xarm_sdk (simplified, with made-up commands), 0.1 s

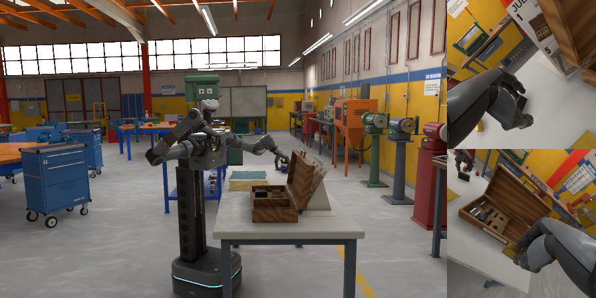R 330 -416 1156, 1 0 -100, 94 34 0, 8, tips 17 33 123, 24 58 125, 6 58 124, -14 43 56. L 536 173 945, 0 -1 -100, -97 -24 0, 48, tips 17 -15 124, 26 -79 125, 6 -79 125, -13 -40 66. Base. Camera 1220 -2008 1429, -46 88 -15, 89 46 -3
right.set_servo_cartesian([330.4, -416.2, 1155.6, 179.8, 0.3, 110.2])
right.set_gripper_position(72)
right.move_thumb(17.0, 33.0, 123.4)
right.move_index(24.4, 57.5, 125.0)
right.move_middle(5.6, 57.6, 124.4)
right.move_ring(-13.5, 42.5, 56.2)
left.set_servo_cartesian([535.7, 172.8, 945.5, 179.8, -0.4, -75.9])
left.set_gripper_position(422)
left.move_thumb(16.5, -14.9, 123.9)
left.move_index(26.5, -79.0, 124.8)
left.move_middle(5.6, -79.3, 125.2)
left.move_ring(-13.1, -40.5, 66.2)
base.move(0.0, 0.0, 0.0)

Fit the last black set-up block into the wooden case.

right.set_servo_cartesian([330.3, -416.1, 1156.4, 179.8, 0.4, 110.2])
right.set_gripper_position(0)
right.move_thumb(20.9, 58.0, 113.4)
right.move_index(23.4, 41.5, 118.1)
right.move_middle(5.6, 47.6, 119.3)
right.move_ring(-13.4, 42.6, 56.1)
left.set_servo_cartesian([549.5, 193.4, 943.4, 179.5, -0.3, -67.2])
left.move_thumb(16.6, -15.3, 123.9)
left.move_index(26.6, -79.1, 124.8)
left.move_middle(5.6, -79.3, 125.1)
left.move_ring(-13.3, -40.4, 66.3)
base.move(0.1, 0.0, 0.0)
